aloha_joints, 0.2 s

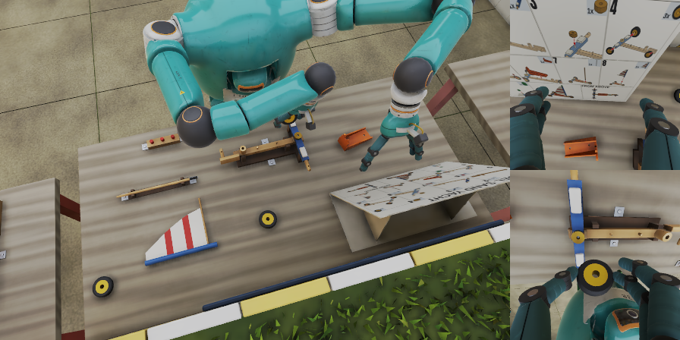R joints 124 25 -71 100 -66 97 10, 313 76 941, -22 -12 -97, 8 -99 11, 53, tips 0 -33 147, 12 42 146, -12 33 148. L joints 127 89 -84 115 -90 77 -34, 543 270 1006, 42 0 -91, 0 -100 0, 126, tips 0 75 145, 12 -74 147, -12 -74 147. Torso joints 388. Base. Camera 769 -159 1715, -38 10 -92, 26 96 0
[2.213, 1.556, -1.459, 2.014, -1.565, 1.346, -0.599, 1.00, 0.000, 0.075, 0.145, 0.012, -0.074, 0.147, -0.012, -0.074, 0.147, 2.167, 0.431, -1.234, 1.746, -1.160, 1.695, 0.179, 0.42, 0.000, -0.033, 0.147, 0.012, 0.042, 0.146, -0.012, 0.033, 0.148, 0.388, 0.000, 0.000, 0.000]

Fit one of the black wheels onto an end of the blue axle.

[2.213, 1.556, -1.459, 2.014, -1.565, 1.346, -0.599, 1.00, 0.000, 0.075, 0.145, 0.012, -0.074, 0.147, -0.012, -0.074, 0.147, 2.113, 0.394, -1.183, 1.787, -1.074, 1.640, 0.213, 0.30, 0.000, -0.024, 0.146, 0.012, 0.042, 0.146, -0.012, 0.018, 0.146, 0.388, 0.000, 0.000, 0.000]
